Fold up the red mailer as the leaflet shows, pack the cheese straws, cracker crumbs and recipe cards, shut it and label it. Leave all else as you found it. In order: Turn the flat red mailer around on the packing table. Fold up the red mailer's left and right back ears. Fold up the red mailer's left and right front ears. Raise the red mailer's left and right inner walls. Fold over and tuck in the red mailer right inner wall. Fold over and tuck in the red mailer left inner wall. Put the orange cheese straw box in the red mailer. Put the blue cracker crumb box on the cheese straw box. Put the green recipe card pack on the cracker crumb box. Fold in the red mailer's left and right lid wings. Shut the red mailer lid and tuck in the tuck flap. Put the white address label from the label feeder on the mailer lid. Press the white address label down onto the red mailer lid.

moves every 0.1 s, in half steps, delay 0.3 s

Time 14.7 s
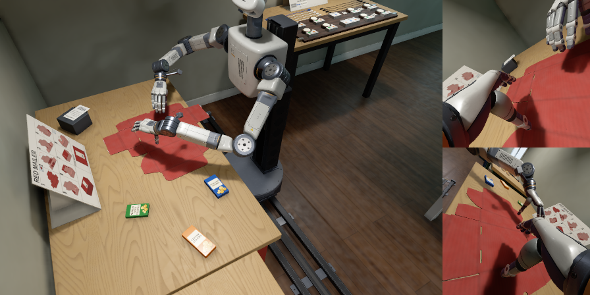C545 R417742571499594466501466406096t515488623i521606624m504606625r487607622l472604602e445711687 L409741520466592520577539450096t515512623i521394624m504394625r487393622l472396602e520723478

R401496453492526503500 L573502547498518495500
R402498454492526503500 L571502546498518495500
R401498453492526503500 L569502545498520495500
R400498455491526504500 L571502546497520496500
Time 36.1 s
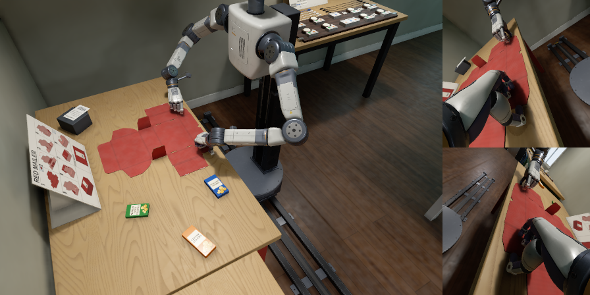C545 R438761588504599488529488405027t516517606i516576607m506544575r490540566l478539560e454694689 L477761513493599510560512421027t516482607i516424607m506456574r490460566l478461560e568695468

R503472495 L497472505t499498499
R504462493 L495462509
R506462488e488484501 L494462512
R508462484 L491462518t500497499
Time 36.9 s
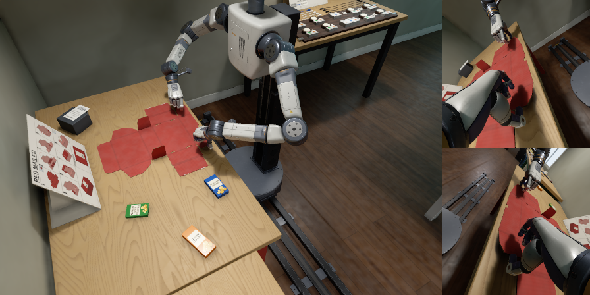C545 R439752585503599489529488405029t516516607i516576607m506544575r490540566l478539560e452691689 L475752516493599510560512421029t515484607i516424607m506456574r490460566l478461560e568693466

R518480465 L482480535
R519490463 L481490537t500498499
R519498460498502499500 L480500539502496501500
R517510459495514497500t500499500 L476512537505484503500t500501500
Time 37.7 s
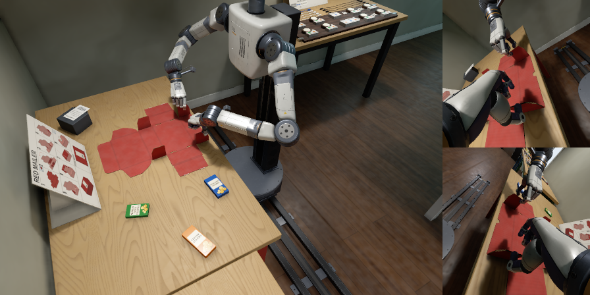C545 R446744572503599486523486404023t516522605i516576607m506544575r490540566l478539560e449694682 L469744529490599511565514425022t516477604i516424607m506456574r490460566l478461560e560697468

R510528476482524500500t500497501 L486528522510476512500t500503501e522532532
R510530485484524501500 L493528517509478514500e526530532
R506534488484522501500 L494532512509478514500e531530536
R502536492486518502500 L495536506509480514500e533530537
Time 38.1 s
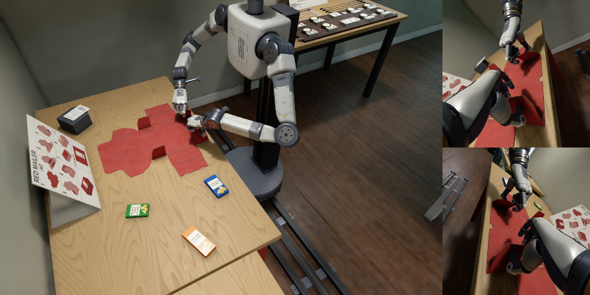C545 R447751565501597476503476403028t516517607i516576607m506544575r490540566l478539560e455702681 L464751534481597515577525441028t516483606i516424607m506456574r490460566l478461560e564705474

R501534494486516502500t500501500 L495534504507484513500e529526535
R501522498 L499522502e519516524
Lt501500500e507508513
Rt502500500 Lt502500500
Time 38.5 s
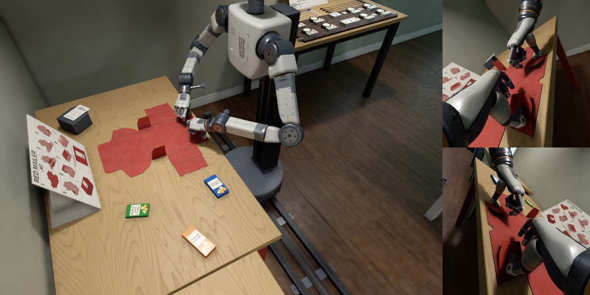C545 R448757563497594466490466407029t516515607i516576607m506544575r490540566l478539560e464709682 L462757537470594518582535454029t516484607i516424607m506456574r490460566l478461560e570711481

R497506496 L496506498
R497470501503494499500t503500500 L499470497499506497500
R495426506507488499500 L502428492497512494500t502500500
R491398513513484500500 L506398485493516487500
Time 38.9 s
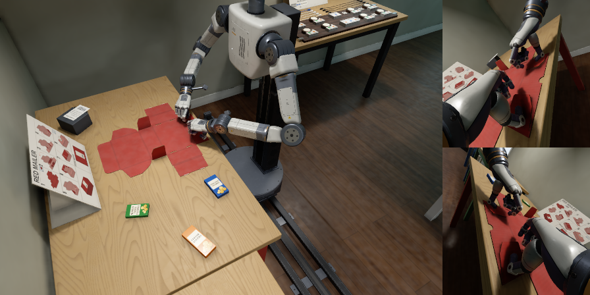C545 R449757563495593464487463408027t515517607i516576607m506544575r490540566l478539560e468711682 L462757537467593517582537456028t515483606i516424607m506456574r490460566l478461560e572713484

R486406522519482499500t499500500 L510404476490518484500
R461438536519480499500 L505436446489520486500t499500500
R429470549516478499500 L498470413490522488500
R408492556512478499500 L493492393494520490500
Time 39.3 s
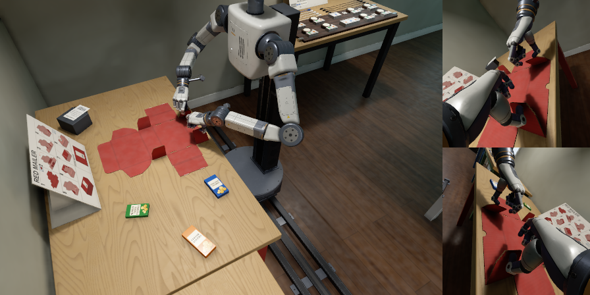C545 R448744565498595470495470405027t517517607i516576607m506544575r490540566l478539560e461706684 L463743534474595516580530449028t517483606i516424607m506456574r490460566l478461560e569707477

R408498556509478500500 L491498392496520491500
R412504556507480499500 L494506395495520493500
R414512557506482501500 L495512396494518495500
R413522559506484501500 L498522395496516495500
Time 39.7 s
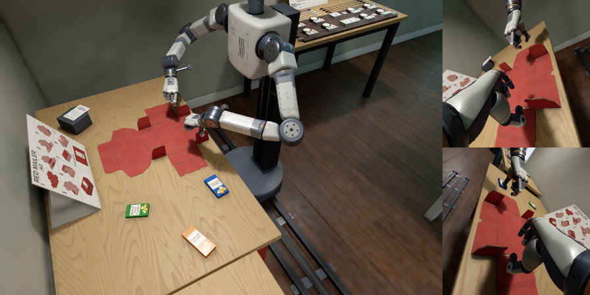C545 R434738575502598480509480402027t516517607i516576607m506544575r490540566l478539560e450692686 L464737517484598513574521436028t516483606i516424607m506456574r490460566l478461560e565694466

R416530558506484501500 L499532398496516495500
R420540555506486501500 L499542402496514495500
R429548551505486503500 L499548411496514495500
R449552537504490502500 L501552437
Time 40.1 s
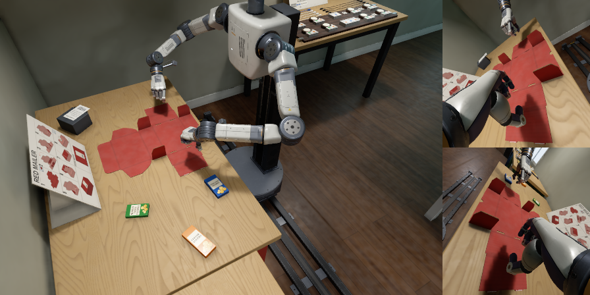C545 R416741587503599485521484403027t516517607i516576607m506544575r490540566l478539560e447688687 L463740496490599512566516427028t516483606i516424607m506456574r490460566l478461560e563689464

R472552519 L500550466498506499500
R491544509 L502544488
R498532504502500501500 L500532496
R500518500 L501518498
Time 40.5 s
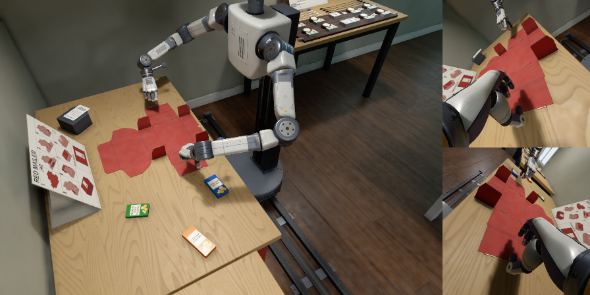C545 R404750596504599488529487405027t516517607i516576607m506544575r490540566l478539560e445690683 L463750481493599511561513422028t516483606i516424607m506456574r490460566l478461560e558692465

hold
hold
hold
R500516500 L498516504
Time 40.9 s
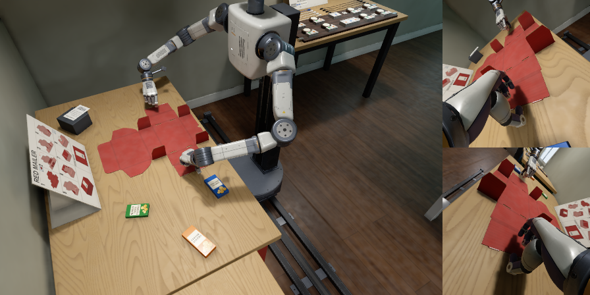C545 R403756596504599488529488405027t516517607i516576607m506544575r490540566l478539560e446693680 L463756480493599511560513421028t516483606i516424607m506456574r490460566l478461560e557694466

R501530498 L495532504
R503532499 L496534503
R501522498 L497522501
R503510495 L497510505
R506502489 L496502512
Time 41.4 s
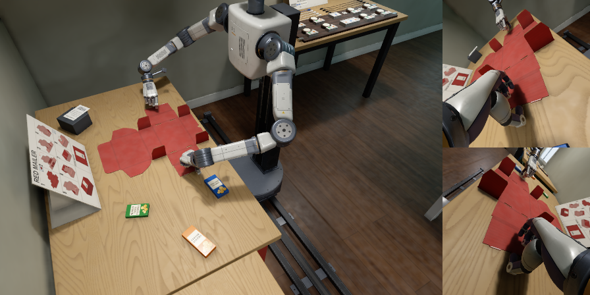C545 R403759596504599488529488405027t516517607i516576607m506544575r490540566l478539560e446694679 L463759480493599510560513421028t516483606i516424607m506456574r490460566l478461560e556696467

R506502488 L493502514
R504502488 L494502511500500500500
L496502507
R503498495 L497498505t501499500
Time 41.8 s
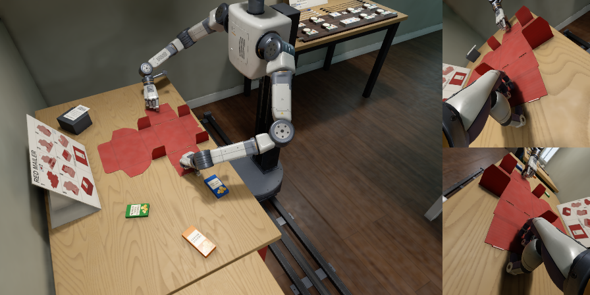C545 R404761595504599489529488405027t516517607i516576607m506544575r490540566l478539560e446696678 L462761481493599510560513421028t516483606i516424607m506456574r490460566l478461560e555697468

R503486495t500502499 L497486505
R503472495 L497472505
R503462490 L495462509t501498499
R507460486 L493460514t500497498
